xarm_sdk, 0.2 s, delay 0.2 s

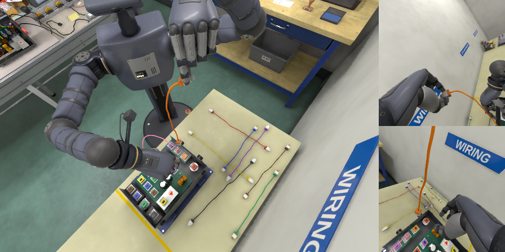R 586 6 309, -22 19 -96, 60 80 2, 11, tips 15 28 124, 15 65 125, 6 44 74, -10 40 66, -21 39 59. L 538 107 612, 48 -15 -87, -82 27 -50, 4, tips 16 -32 124, 16 -58 126, 7 -45 63, -10 -43 56, -22 -42 51. Base. Camera 762 62 862, -44 6 -90, 30 95 -8
right.set_servo_cartesian([585.5, 6.1, 309.3, 178.8, -16.5, 143.2])
right.set_gripper_position(99)
right.move_thumb(15.3, 28.3, 124.5)
right.move_index(15.4, 65.2, 125.0)
right.move_middle(6.4, 43.7, 73.9)
right.move_ring(-9.7, 39.9, 66.1)
right.move_little(-21.1, 38.5, 59.5)
left.set_servo_cartesian([537.6, 107.4, 611.6, -150.0, 0.1, -107.9])
left.set_gripper_position(39)
left.move_thumb(15.7, -32.4, 124.2)
left.move_index(16.1, -58.3, 125.5)
left.move_middle(6.8, -45.2, 62.6)
left.move_ring(-10.1, -43.3, 55.5)
left.move_little(-22.1, -42.1, 51.0)
base.move(0.0, 0.0, 0.0)

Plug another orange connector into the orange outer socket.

right.set_servo_cartesian([537.7, 39.5, 309.8, 177.5, -17.5, 143.6])
right.set_gripper_position(102)
right.move_thumb(15.3, 28.4, 124.5)
right.move_index(14.8, 65.7, 125.1)
right.move_middle(6.3, 43.6, 73.3)
right.move_ring(-9.8, 39.9, 65.9)
right.move_little(-21.1, 39.0, 59.1)
left.set_servo_cartesian([537.9, 107.6, 611.5, -150.0, 0.1, -107.9])
left.set_gripper_position(0)
left.move_thumb(18.4, -44.3, 120.2)
left.move_index(18.0, -46.6, 121.6)
left.move_middle(6.7, -45.2, 62.5)
left.move_ring(-10.2, -43.6, 55.3)
left.move_little(-21.7, -42.1, 51.1)
